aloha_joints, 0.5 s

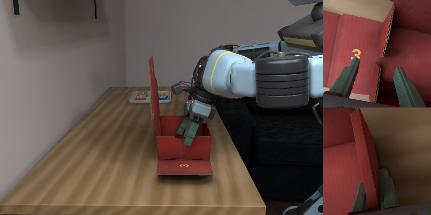R joints 111 33 -95 109 53 -78 82, 550 -119 24, 44 0 -90, -1 -100 0, 9. L joints 118 33 -93 110 68 -80 78, 531 106 76, 33 -5 -94, -3 -100 4, 52. Torso joints 359. Base. Camera 571 1059 404, 4 -97 -24, -100 -4 -1
[2.054, 0.576, -1.626, 1.923, 1.185, -1.395, 1.370, 0.47, 1.931, 0.575, -1.665, 1.904, 0.916, -1.361, 1.431, 0.08, 0.359, 0.000, 0.000, 0.000]

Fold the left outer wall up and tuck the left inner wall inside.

[2.085, 0.802, -1.562, 1.814, 1.520, -1.453, 0.987, 0.47, 1.926, 0.574, -1.667, 1.899, 0.912, -1.355, 1.435, 0.06, 0.359, 0.000, 0.000, 0.000]
